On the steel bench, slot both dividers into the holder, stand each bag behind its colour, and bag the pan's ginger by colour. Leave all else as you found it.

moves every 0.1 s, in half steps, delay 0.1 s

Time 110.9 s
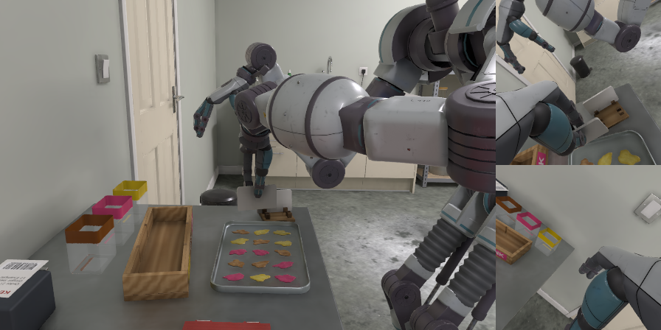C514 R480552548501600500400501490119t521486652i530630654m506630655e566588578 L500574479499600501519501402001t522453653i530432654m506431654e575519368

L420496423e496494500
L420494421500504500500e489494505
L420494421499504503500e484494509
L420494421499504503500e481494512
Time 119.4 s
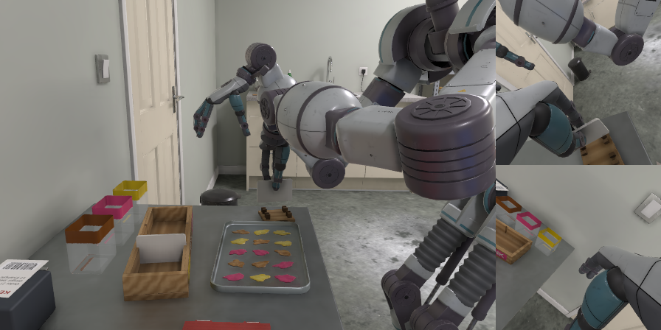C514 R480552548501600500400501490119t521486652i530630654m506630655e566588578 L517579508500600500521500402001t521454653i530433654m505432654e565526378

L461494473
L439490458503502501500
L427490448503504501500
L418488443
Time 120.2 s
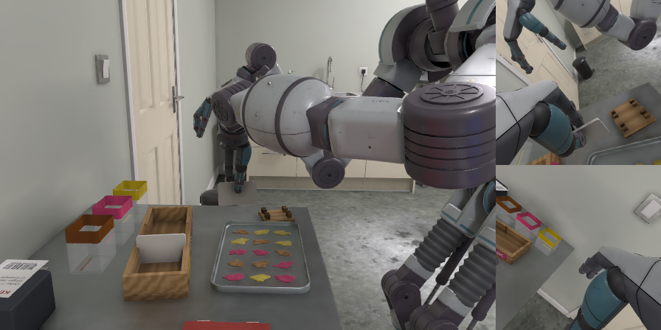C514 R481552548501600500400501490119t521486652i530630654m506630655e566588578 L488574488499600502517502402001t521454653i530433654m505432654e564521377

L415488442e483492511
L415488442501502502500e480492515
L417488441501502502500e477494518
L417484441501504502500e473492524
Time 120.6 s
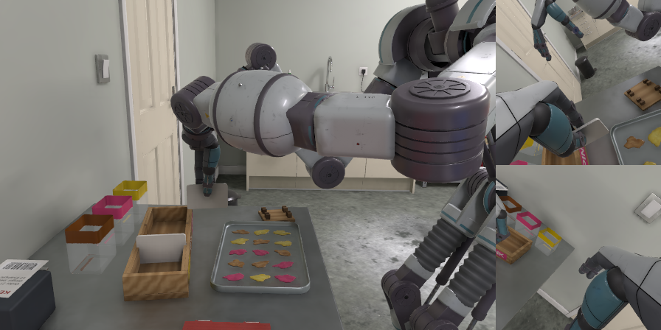C514 R480552548501600500400501490119t521486652i530630654m506630655e566588578 L469571475498600504515504401001t521454653i530433654m505432654e560520380

L420490442e470492527
L424498447501502502500e470494527
L436508455501502502500e472496527
L461518473e482504520
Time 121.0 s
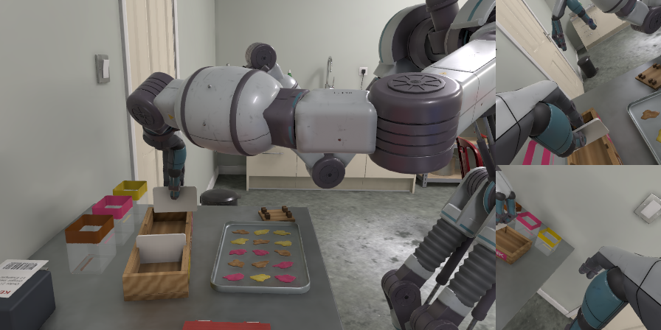C514 R481552548501600500400501490119t521486652i530630654m506630655e566588578 L453570464498600506513506401001t521454653i530433654m505432654e554519386

L485520489
L499516498
hold
hold
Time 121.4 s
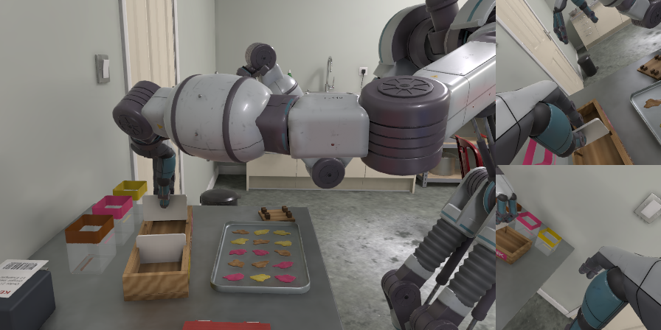C514 R481552548501600500400501490119t521486652i530630654m506630655e566588578 L451573462498600505513505401001t521454653i530433654m505432654e553520387

hold
L500506500
L500512500
L500522500
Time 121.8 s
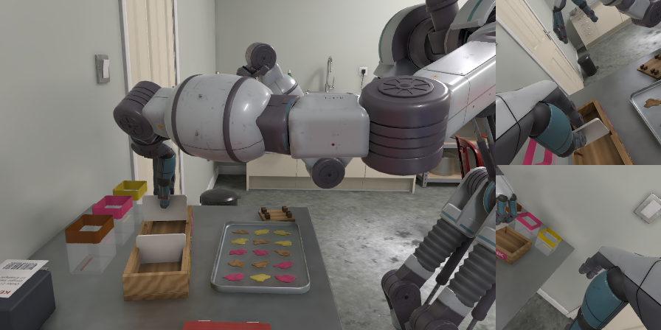C514 R480552548501600500400501490119t521486652i530630654m506630655e566588578 L451574462498600505513505401001t521454653i530433654m505432654e553521388

L500524500
L500518500
L500506500
hold
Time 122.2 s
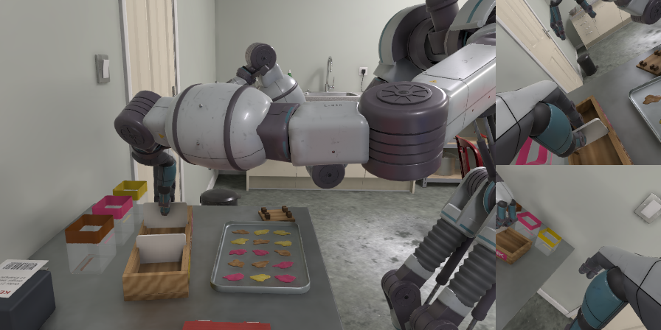C514 R480552548501600500400501490119t521486652i530630654m506630655e566588578 L451577462498600505513505401001t521454653i530433654m505432654e553523388

hold
L500520500
L500538500499500498500
L502540499
L500524500
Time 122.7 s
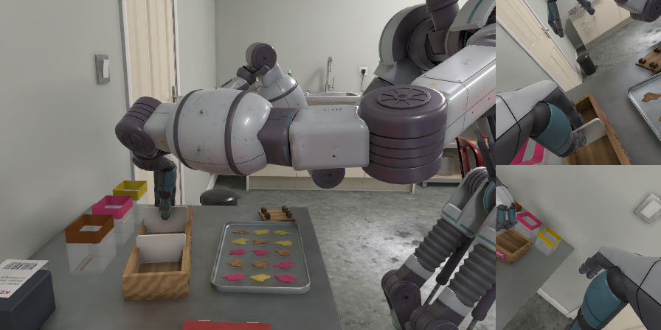C514 R480552548501600500400501490119t521486652i530630654m506630655e566588578 L451583462499600505513505401001t521454653i530433654m505432654e553525389

L500514500
hold
hold
hold
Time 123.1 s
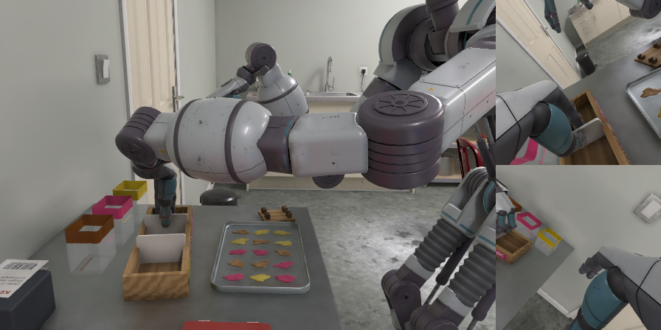C514 R481552548501600500400501490119t521486652i530630654m506630655e566588578 L451585462498600505513505401000t521454653i530433654m505432654e553526390

L500500500t501492498i499505498
Lt500497499i500502499m500501499
L500498500t500501500i501500500m500499500
L500494500i500499500
L500486500i500499500m500499500e500488494
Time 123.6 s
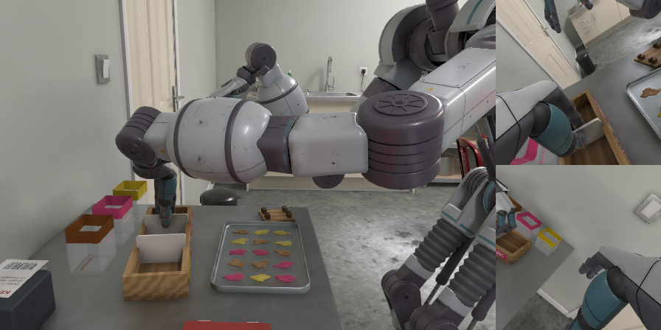C514 R481552548501600500400501490119t521486652i530630654m506630655e566588578 L451585462499600505513505401003t521455653i531432654m505431654e553526390

L500476500t500501500i500499500m500499500e500484494
L496462500500496500500t500503500i500497500m500497500e499480492
L490452502500490500500t500507500i500492500m500492500
L484458502500478500500t500507500i500490500m500491500
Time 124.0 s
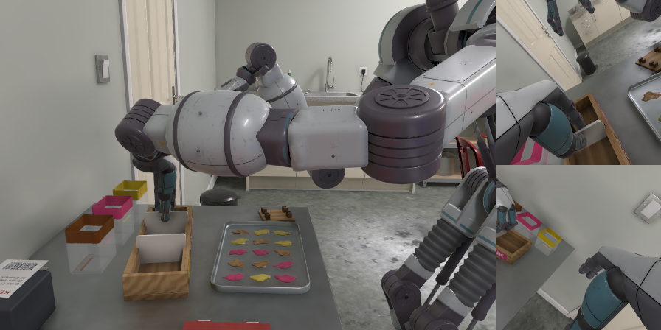C514 R480552548501600500400501490119t521486652i530630654m506630655e566588578 L451578462498600505515505401008t521457653i530430654m505428654e553522388

L476466504500468500500
L469476504499462498500t500502500
L464484506499462498500i499499500
L462490507500462500500e494482500
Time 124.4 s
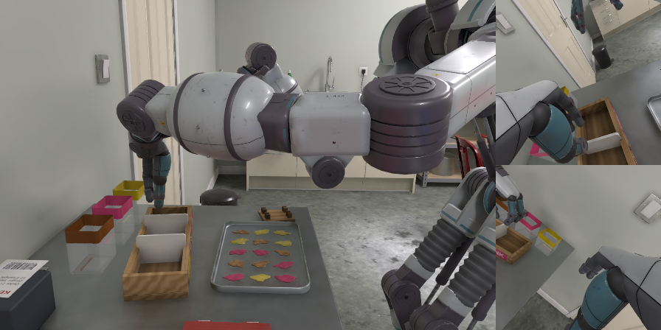C514 R481552548501600500400501490119t521486652i530630654m506630655e566588578 L445572463499600504538504408022t521463653i530421654m505421654e553519387

L460492508500462500500
L459494506500460500500
L461498505498460501500
L459498506498462501500
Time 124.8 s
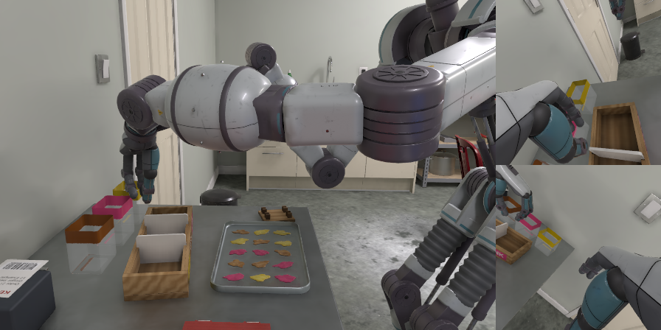C514 R481552548501600500400501490119t521486652i530630654m506630655e566588578 L437570465499600503563503423022t521463653i530421654m505421654e550515389

L459498506498462501500
L461500505498462501500
L460500508498462501500e480484519
L459498506498462501500
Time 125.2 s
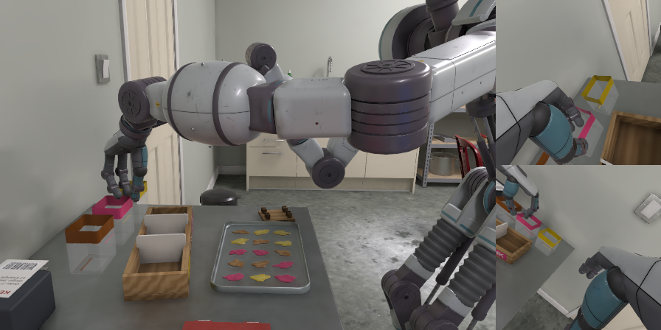C514 R480552548501600500400501490119t521486652i530630654m506630655e566588578 L428570466499600502582502443022t521463653i530421654m505421654e546513393

L459498506498460501500
L460500508497460499500
L459500506497462499500
L459502506498462501500
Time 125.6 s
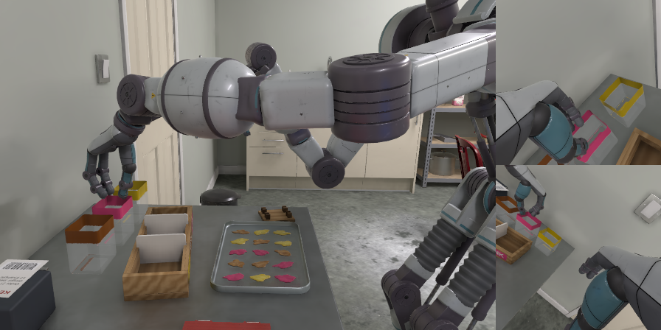C514 R481552548501600500400501490119t521486652i530630654m506630655e566588578 L419569467500600501595500470022t521463653i530421654m505421654e541511400

L461506505498462501500
L470510506498470501500e477494538
L478514505497480499500
L489510500
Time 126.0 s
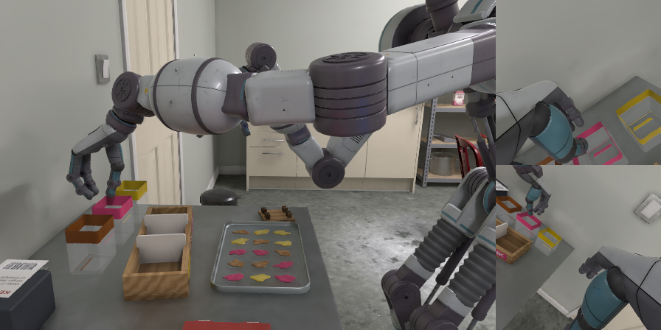C514 R480552548501600500400501490119t521486652i530630654m506630655e566588578 L412571468500600501600500494022t521463653i530421654m505420654e536510407

L498506501498498501500
hold
hold
L501514502t500499500i500501500m501501500
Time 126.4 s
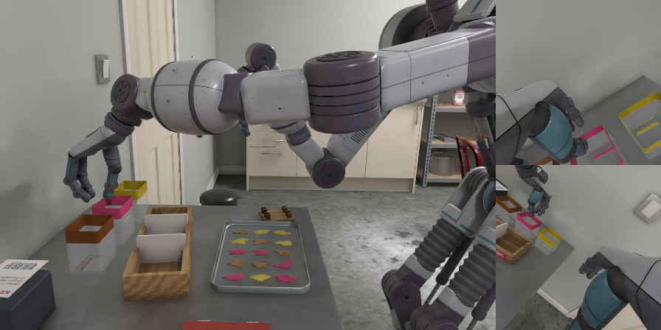C514 R481552548501600500400501490119t521486652i530630654m506630655e566588578 L411572468500600500600500496022t521463653i530421654m505420654e536510408

L500526506t500496500i500504500m501505500
L500536506i500504500
L502534504t500496500i500505500m500505500
L501526502t500497500i500505500m500505500
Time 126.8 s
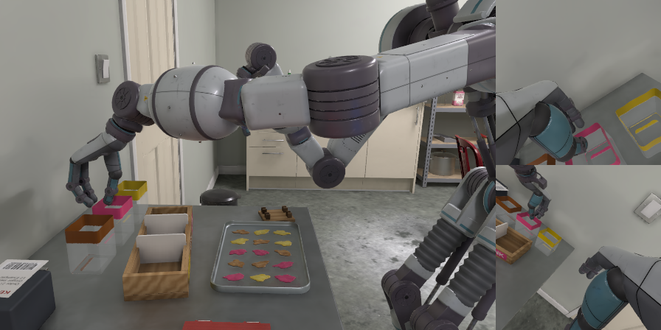C514 R480552548501600500400501490119t521486652i530630654m506630655e566588578 L411577469500600500600500496015t521460653i529425654m506425654e536514409

L500516500t500497500i500505500m500505500
L500508500t500497500i500505500m500505500
Lt500496500i500505500m500505500
Lt500496500i500505500m500505500
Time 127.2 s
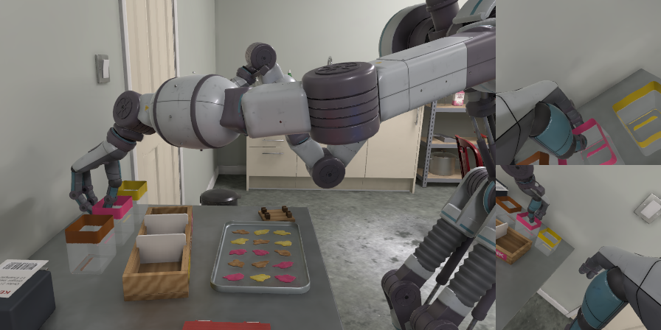C514 R481552548501600500400501490119t521486652i530630654m506630655e566588578 L411580469500600500600500496005t522456653i529431655m506431654e536515410

Lt500496500i500506500m500505500
Lt500496500i500506500m500505500
Lt500496500i500505499m500505500
Lt500494500
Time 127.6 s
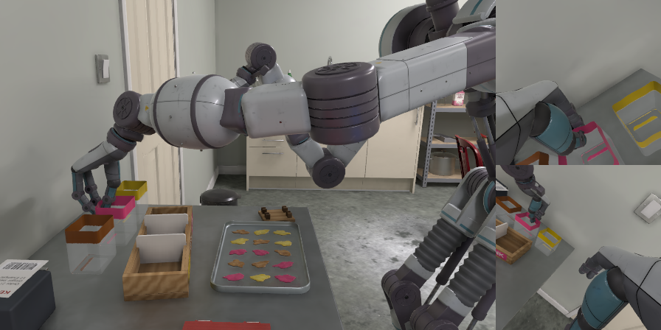C514 R481552548501600500400501490119t521486652i530630654m506630655e566588578 L411580469500600500600500496000t521454654i530436655m506437655e536515410

Lt500496499i500505499m500501499
L500496500t501491497i500506498m500503498
L500486500
L500468500m500503499
